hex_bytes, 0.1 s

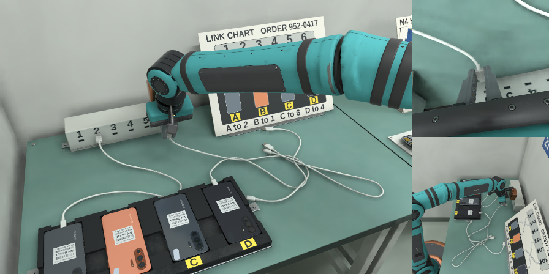R -102 561 730, -11 95 28, -93 0 -35, 15. Camera 1433, 0 62 79, 100 0 0

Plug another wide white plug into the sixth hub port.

78E802841812800836FFF
